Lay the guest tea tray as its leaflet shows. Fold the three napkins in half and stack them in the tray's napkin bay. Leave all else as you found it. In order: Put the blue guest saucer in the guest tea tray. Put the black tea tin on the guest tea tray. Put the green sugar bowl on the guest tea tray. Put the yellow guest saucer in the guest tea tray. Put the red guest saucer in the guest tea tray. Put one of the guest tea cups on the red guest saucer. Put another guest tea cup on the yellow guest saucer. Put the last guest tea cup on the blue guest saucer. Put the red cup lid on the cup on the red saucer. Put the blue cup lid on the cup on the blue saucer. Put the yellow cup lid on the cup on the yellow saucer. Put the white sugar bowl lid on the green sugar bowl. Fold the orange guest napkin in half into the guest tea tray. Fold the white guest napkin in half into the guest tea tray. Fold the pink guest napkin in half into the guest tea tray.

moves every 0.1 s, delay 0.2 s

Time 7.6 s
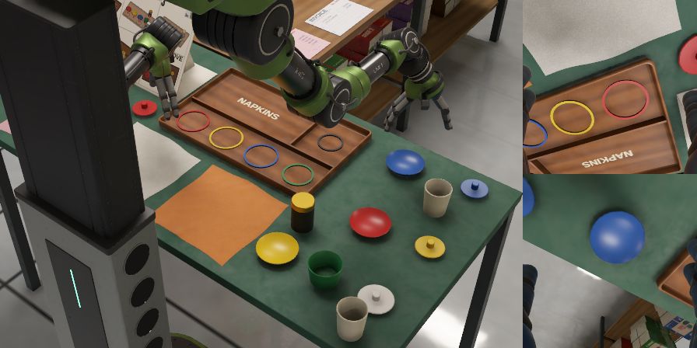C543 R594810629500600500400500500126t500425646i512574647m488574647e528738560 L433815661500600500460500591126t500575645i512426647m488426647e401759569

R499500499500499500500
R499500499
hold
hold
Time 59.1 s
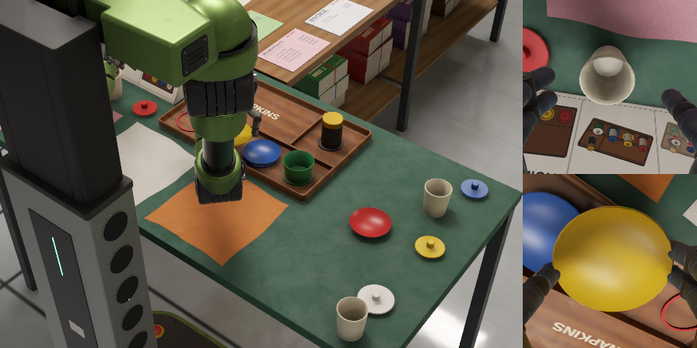C543 R480832649500600500400500499089t500448645i512554646m488555646e476797566 L388820711500600500416500554092t500555645i512445647m488445647e395800623

R495516518t500505500i500496500m500496500
R498514508t500509500i500492501m500493501
Rt500514500i500489501m500489501
Rt500515500i500488501m500488501
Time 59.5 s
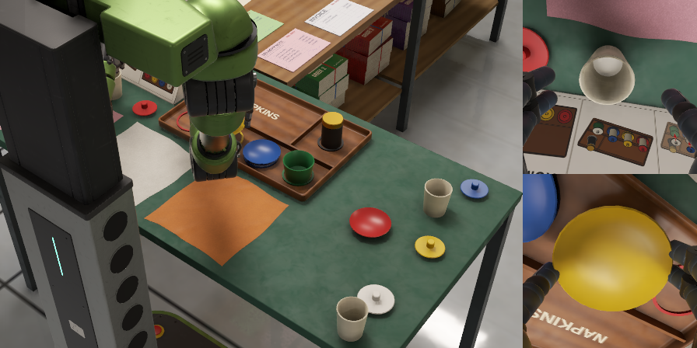C543 R475836661500600500400500500090t500447646i512555647m488555647e473792577 L388820711500600500416500554092t500555645i512445647m488445647e395800623

Rt500513500i500490501m500490501
Rt500511500i500491501m500491501
Rt500509500i500493500m500492500
Rt500508500i500494500m500493500
hold
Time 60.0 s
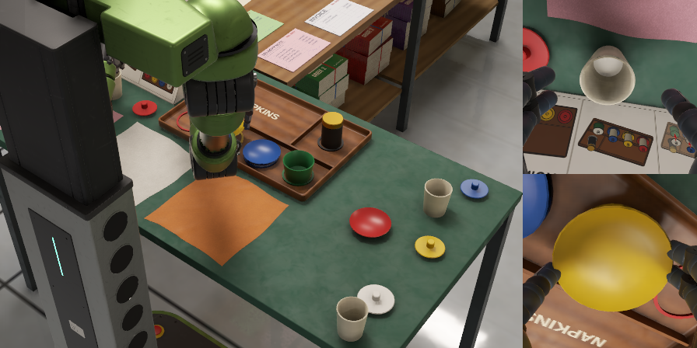C543 R475838662500600500400500500089t500448645i512554647m488554646e473792577 L388820711501600500416500554092t500555646i512445647m488445647e395800623

R501499499t500507501i500495501m500495501
Rt500506501i500496501m500496501
Rt500504501i500497501m500497501
Rt500505500i500495500m500495500
Rt500510500i500491501m500491501
Rt500515499i500488500m500488500
Rm500489501
Rt500511500i500490501m500491501
R500501498t500508501i500494501m500493501
R500504498t500505501i500496501m500495501
